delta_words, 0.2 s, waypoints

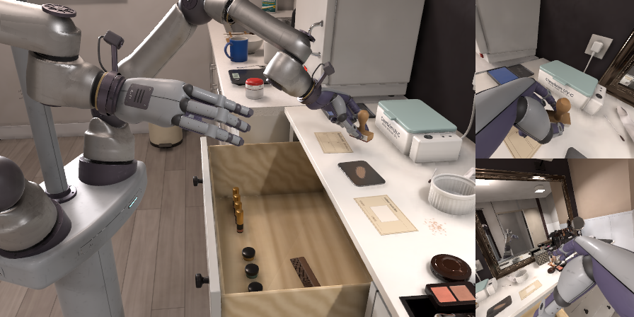R -34 265 635, 73 55 42, 63 -29 -72, 106, tips 16 -12 136, 28 115 137, 6 116 138, -18 116 134. L 301 445 981, 57 70 -43, -53 -9 -84, 0, tips 16 -34 136, 24 -70 137, 5 -31 81, -11 -27 71. Camera 1422, 0 47 88, 100 0 0

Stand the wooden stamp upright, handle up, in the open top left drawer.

R right 0 L left 63 up 13 near 4 ccw 16t502484496i498516494m500500499r500500499
